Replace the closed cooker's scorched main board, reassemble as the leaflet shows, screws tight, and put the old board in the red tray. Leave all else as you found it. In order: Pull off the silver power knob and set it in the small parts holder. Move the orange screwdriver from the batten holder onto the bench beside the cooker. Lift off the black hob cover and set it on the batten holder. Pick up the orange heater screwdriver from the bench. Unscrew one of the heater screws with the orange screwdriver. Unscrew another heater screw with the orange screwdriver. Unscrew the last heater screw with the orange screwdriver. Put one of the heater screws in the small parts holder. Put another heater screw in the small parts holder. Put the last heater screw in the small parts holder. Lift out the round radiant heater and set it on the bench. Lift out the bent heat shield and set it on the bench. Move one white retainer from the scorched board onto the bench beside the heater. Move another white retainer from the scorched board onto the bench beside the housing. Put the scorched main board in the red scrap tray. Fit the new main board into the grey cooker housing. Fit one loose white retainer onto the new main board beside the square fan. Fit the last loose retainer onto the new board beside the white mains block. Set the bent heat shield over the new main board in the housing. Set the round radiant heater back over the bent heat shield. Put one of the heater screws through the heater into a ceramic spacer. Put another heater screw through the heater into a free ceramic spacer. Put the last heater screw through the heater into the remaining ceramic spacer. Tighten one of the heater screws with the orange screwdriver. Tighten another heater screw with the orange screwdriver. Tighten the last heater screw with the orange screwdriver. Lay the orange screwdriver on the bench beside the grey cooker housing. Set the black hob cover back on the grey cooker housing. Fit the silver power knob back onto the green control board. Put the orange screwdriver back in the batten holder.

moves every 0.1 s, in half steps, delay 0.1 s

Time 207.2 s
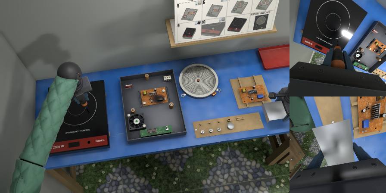C563 R648832398500600500486500599087e758748342 L424792399500600500592500540029e396750275

R511566499
R501552497
R501530497e488516513
R500512496e491504513
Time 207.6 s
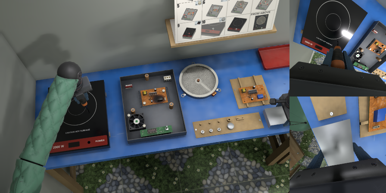C563 R652844398500600500486500599087e758751341 L424793399500600500592500540029e396750276

Re492506511
R499496498
hold
hold
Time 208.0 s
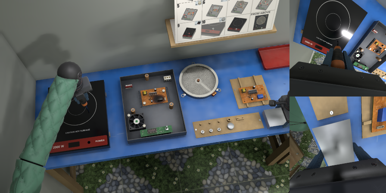C563 R652847397500600500486500599087e757751341 L424793399500600500592500540029e396750276

hold
R499498498
R497498499
hold
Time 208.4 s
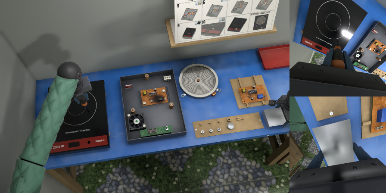C563 R652847398500600500486500599087e757751341 L424793399500600500592500540029e396750276

hold
hold
R501498497500500500519 L515498512501488497500
R501492497 L531500529500476496500
R500466500 L543502541500468496500e522518561
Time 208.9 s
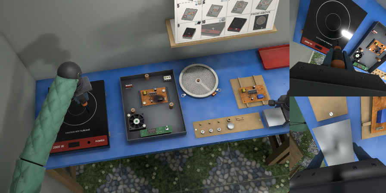C563 R651847398500600500486500599087e757751342 L425793400501600500590499543029e396751277

R496440500500500500460 L546504546500464496500e524516564
R477434503500500500460 L548502545499462494500
R454446506500500500460 L548504545499462494500
R425466511500500500460 L546502546499462494500
